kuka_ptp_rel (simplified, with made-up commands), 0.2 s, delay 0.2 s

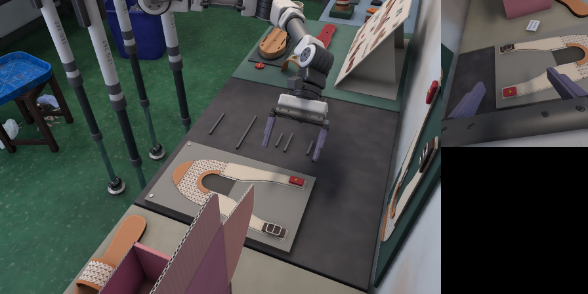R joints -42 82 88 89 65 48 43, 842 -199 889, 18 -78 -60, -97 -22 -1, 110. Torso joints 587. Base. Camera 1099 -760 1485, -46 55 -69, 80 60 -5

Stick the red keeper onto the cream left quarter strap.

PTP_REL {A1 -1.49, A2 0.94, A3 -0.42, A4 2.54, A5 0.01, A6 -0.12, A7 -1.58}
